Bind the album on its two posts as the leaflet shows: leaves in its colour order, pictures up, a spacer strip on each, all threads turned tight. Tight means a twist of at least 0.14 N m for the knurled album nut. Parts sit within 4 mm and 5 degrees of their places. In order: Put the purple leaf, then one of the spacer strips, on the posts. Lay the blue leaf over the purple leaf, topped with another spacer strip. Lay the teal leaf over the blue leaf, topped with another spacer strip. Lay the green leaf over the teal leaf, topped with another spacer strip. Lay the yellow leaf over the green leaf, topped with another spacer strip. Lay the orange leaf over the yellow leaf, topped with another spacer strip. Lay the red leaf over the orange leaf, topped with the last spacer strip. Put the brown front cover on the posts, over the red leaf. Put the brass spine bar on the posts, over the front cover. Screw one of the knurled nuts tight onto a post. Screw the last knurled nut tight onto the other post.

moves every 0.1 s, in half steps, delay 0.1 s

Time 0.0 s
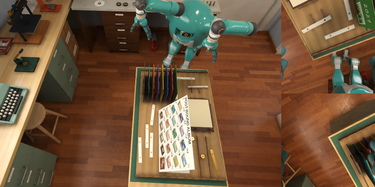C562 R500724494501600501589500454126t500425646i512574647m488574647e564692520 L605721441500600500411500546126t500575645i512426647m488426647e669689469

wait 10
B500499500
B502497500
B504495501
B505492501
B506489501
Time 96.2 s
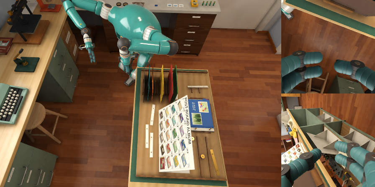C562 R400777477525550417488587549020t500481645i512518647m488518647e346711578 L474736424500600501527501404016t500517629i512484631m488484631e542700439

B518481503
B516483503
B514486503
B512488503
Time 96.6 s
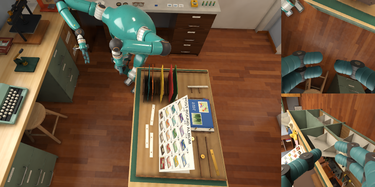C562 R389777475525550417488587549020t500481645i512518647m488518647e335711576 L464736422500600501528501404016t500517629i512484631m488484631e533700438

B509491502
B507493501
B504495501
hold
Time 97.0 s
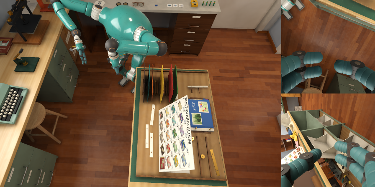C562 R385777474526550417487587548020t500481645i512518647m488518647e331711575 L460736421500600501528501404016t500517629i512484631m488484631e529700438

hold
hold
hold
hold
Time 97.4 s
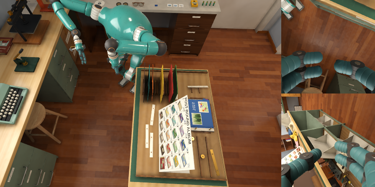C562 R385777474526550417487587548020t500481645i512518647m488518647e331711575 L460736422500600501528501404016t500517629i512484631m488484631e529700438

hold
B505498501
B515494502
B528490504
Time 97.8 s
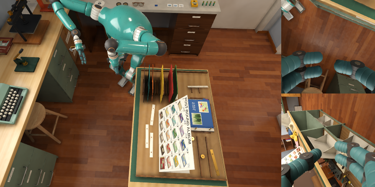C562 R384777473526550417487587548020t500481645i512518647m488518647e328711573 L460736421500600500528501404016t500517629i512484631m488484631e527700437

B540486505
B549482506
B555479507
B559478508
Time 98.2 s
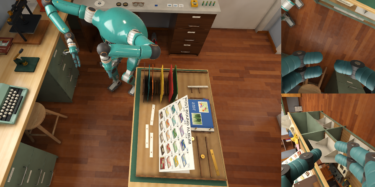C562 R369777461527550418486586548020t500481645i512518647m488518647e311711559 L445736410500600501530501405016t500517629i512484631m488484631e511700426

B559478509
B557479508
B552481507
B544484506
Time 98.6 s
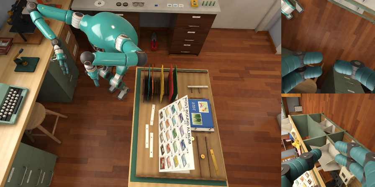C562 R349777444529550419485586548020t500481645i512518647m488518647e289711541 L426736395500600501532501405016t500517629i512484631m488484631e492700413

B533488505
B521492503
B510497501
B506504501
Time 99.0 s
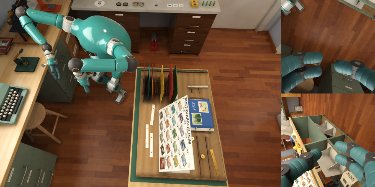C562 R338777435531550419485586548020t500481645i512518647m488518647e279711533 L416736387500600501533501406016t500517629i512484631m488484631e484700407

B510513502
B518521504
B524525505
B525526505
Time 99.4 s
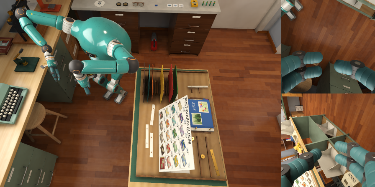C562 R342777427531550419484587547020t500481645i512518647m488518647e282711522 L420736380500600500534500406016t500517629i512484631m488484631e489700398

B521522504
B513514503
hold
hold
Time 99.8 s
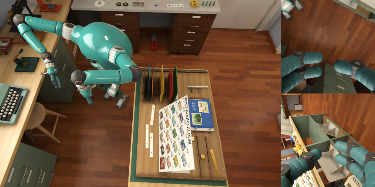C562 R346777414532550420484586548020t500481645i512518647m488518647e284711511 L425736367500600501535501406016t500517629i512484631m488484631e492700390

hold
hold
hold
hold
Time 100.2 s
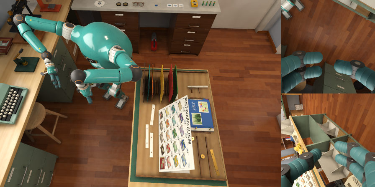C562 R345777415532550420484587547020t500481645i512518647m488518647e284711512 L424736369500600501535501406016t500517629i512484631m488484631e492700390

hold
R498482490490498507500 L524512489501514499500t500498500i500502500m500502500
R498460476481496515500 L547526476506530497500t500495500i500505500m500505500
R497442462474494522500 L568536465507540496500m500505500
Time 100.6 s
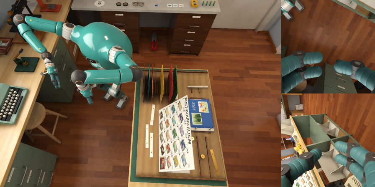C562 R345774414531547418480588543020t500481645i512518647m488518647e284711512 L427738367501600502528501404014t500516629i512485631m488485631e495703390

R495428452467494527500 L581540460508548494500t500496500i500505500m500505500
R492420449461492530500 L588544456508554494500t500497500i500505500m500505500
R494418448460492531500 L592548454510556493500t500497500i500505500m500505500
R494418448459492533500 L595548454508558491500t500497500i500506500m500505500
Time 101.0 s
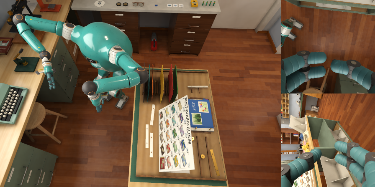C562 R344758403528531409460590519020t500481645i512518647m488518647e285709510 L445747359506600507493507401004t500511629i512491631m488491631e503710392

R494418448459492533500 L593548453508560491500t500496500m500504500
R492420449461492530500 L593548453508560494500t500496500
R493424452463492528500 L595550454508558494500t500500499i500501499
R494440462470494524500 L595550454508558491500t500499499i500502499m500503499
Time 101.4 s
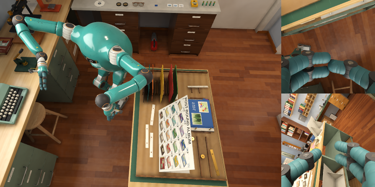C562 R343740392529510405440580491020t500481645i512518647m488518647e285710505 L466757349515598509452515413000t500507630i512496631m488495631e509715395

R496458472477496516500e501502484 L593548453508560491500t500498498i500503498m500503498
R499478486488498508500 L593548453510560493500
L595550454510558493500
R500498500 L595550454507558493500t500499500i500501500m500501500
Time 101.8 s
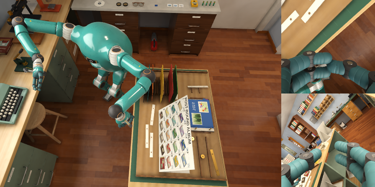C562 R342732387530500405433571478020t500481645i512518647m488518647e286710503 L486768339524597509422525443000t500507628i512497630m488497630e512718396

L593548456507558493500
L589546457508558494500
L582544459508554494500
L571542465505546494500
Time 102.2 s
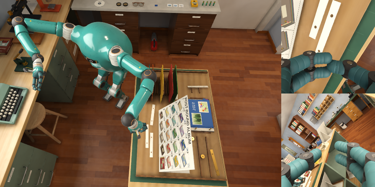C562 R342732387530500405433571479020t500481645i512518647m488518647e286710503 L506778329531595504407531481000t500507629i512497630m488497630e513720397

L556540473504536496500
L532542483501522499500
L511544494
L501528499499502499500
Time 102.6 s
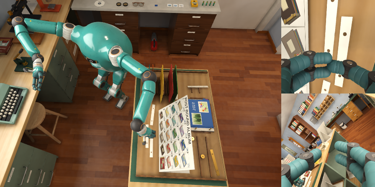C562 R342732387530500405433571479020t500481645i512518647m488518647e286710503 L516787324534594499406534503000t500507629i512497630m488497630e513721396

hold
L499500501
hold
L501502501
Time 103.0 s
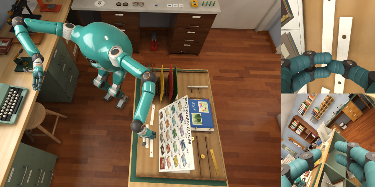C562 R342732387530500405433571479020t500481645i512518647m488518647e286710503 L516789324534594499406534503000t500507629i512497630m488497630e513721396

L510508512500498500500
L518514525500496500500
L518516522500496500500
L510518512
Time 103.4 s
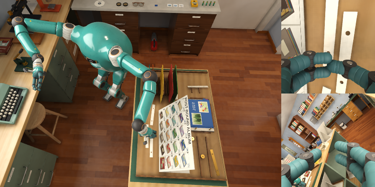C562 R342732387530500405433571479020t500481645i512518647m488518647e286710503 L519791327534594499406534501000t500507629i512497630m488497630e516721399

L503522506
L501522501
L500520500
L500518500
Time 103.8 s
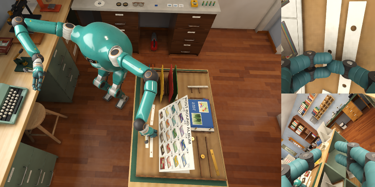C562 R342732387530500405433571479020t500481645i512518647m488518647e286710503 L520796329535594500406535501000t500507629i512497630m488497630e516722399

L499512499
L500506500
hold
hold
hold
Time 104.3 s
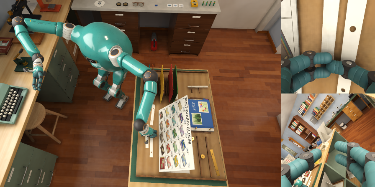C562 R342732387530500405433571479020t500481645i512518647m488518647e286710503 L520797329534594499406534501000t500506628i512497630m488497630e516722399

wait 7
L493506499
L484506499501498499500
L474506498i500500499
L470506500
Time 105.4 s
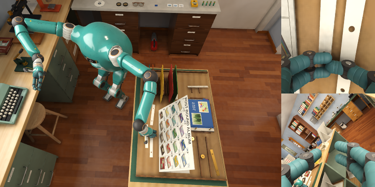C562 R342732387530500405433571479020t500481645i512518647m488518647e286710503 L517797328534594500406534500000t500505628i512497630m488497631e515722398

L469504501m500501499
L472504501i500501500
L480504501
L490502499
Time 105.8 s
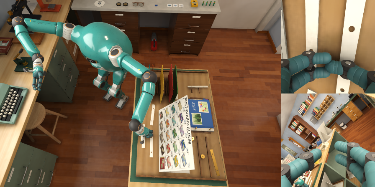C562 R342732387530500405433571479020t500481645i512518647m488518647e286710503 L512797329534594500406534500000t500505628i512496630m488496630e514722397

L496492499500500503500
L494478497500500508500
L486474498501500523500t500503501i500498500m500497500
L477478498500500535500t500509501i500491500m500490500
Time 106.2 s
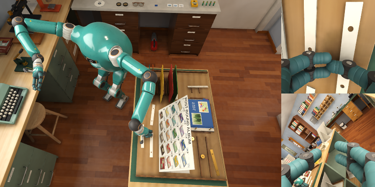C562 R342732387530500405433571479020t500481645i512518647m488518647e286710503 L510794328526596500404526500000t500507629i512496630m488496630e515722398

L476486497499500543500t500512502i500489500m500488500
L477490495499500540500t500510500i500488500m500488500
L487494496499500524500t500506500
hold
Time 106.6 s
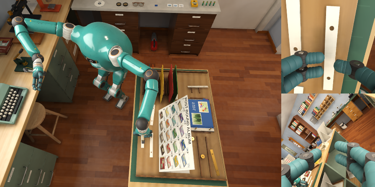C562 R342732387530500405433571479020t500481645i512518647m488518647e286710503 L505792328501600500400501500017t500518630i512484630m488484630e517721400

L500500500500500503500
hold
hold
hold
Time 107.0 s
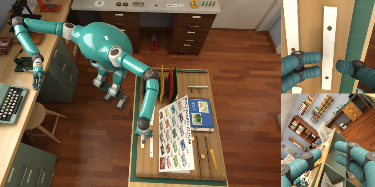C562 R342732387530500405433571479020t500481645i512518647m488518647e286710503 L505792328500600500400500500020t500519630i512482630m488482630e517721400

hold
L499516501501500499500
L496528502
L497530500
L500524500
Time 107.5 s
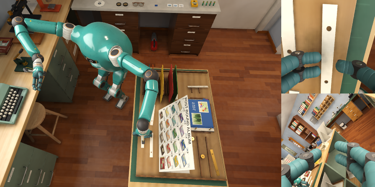C562 R342732387530500405433571479020t500481645i512518647m488518647e286710503 L505796328500600500400500500020t500519630i512482630m488482630e516722399

L501520501
L500518500
L500512500
hold
